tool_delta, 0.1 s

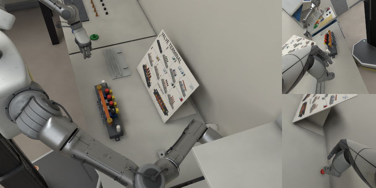R 345 1145 580, 19 98 -4, 23 0 97, 16, tips 15 28 134, 16 73 135, 7 47 81, -11 43 71. L -299 1078 1080, 0 100 0, -60 0 80, 29, tips 15 -28 134, 26 -73 136, 6 -73 136, -11 -43 71. Base. Camera 1221, 2 80 60, 100 -2 0

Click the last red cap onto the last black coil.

R475495531500498497501t500500500i499500500m500500500r500500499 L500500500500500500501t500500500i500500500r500499499 B500500500
